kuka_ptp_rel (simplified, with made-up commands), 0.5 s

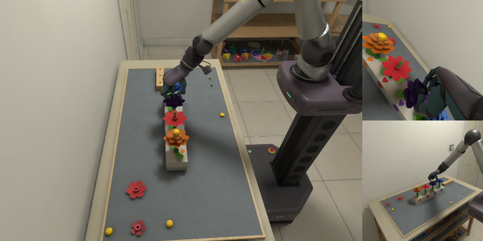R joints -9 37 -13 101 -102 -19 91, 615 46 164, 4 0 -100, 94 34 3, 13, tips 17 27 106, 17 67 108, 6 43 74, -10 40 65, -22 40 58. Torso joints 728. Base. Camera 646 812 819, -6 -69 -72, -100 6 2

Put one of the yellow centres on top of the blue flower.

PTP_REL {A1 -1.22, A2 -5.85, A3 -3.30, A4 2.74, A5 -6.67, A6 -5.84, A7 1.97}
SET_ring({ring_x 0.0, ring_y 1.1, ring_z 0.9})
SET_little({little_x 0.8, little_y -1.0, little_z 0.8})
